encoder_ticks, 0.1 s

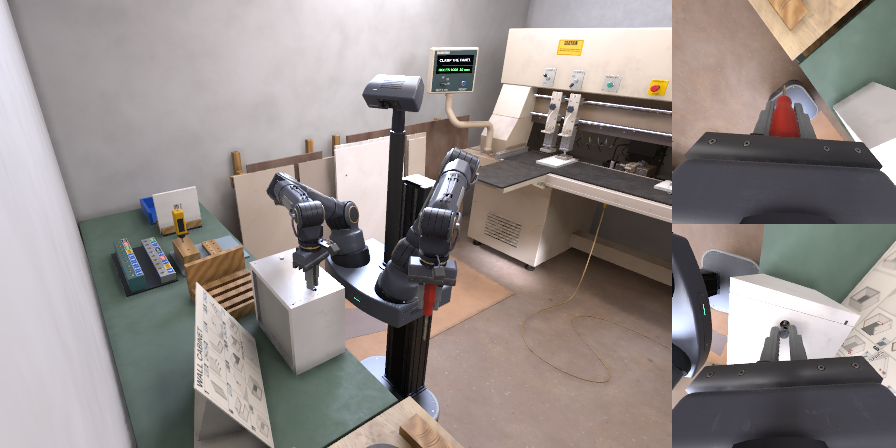R joints -21 61 59 67 -55 96 -34, 412 148 269, 0 1 -100, 94 33 0, 13. L joints 20 -11 -13 98 -19 82 13, 261 461 322, 0 0 -100, 71 -71 0, 27. Torso joints 577. Base. Camera 921 1024 946, -51 -75 -43, -83 56 -1
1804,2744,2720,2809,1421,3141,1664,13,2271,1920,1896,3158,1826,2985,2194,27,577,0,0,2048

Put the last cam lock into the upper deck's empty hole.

1802,2748,2716,2802,1418,3142,1658,0,2271,1920,1896,3157,1827,2985,2194,0,577,0,0,2048
